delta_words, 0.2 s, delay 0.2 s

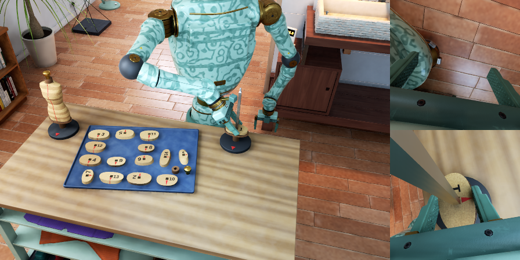R 170 939 1115, 62 76 -18, -29 0 -96, 52. L 421 1400 1655, 0 100 0, 98 0 -21, 110. Base. Camera 1862, 0 65 76, 100 0 0

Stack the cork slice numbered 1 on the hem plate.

R right 0 tipaway 0 open 12 L right 0 B500500500
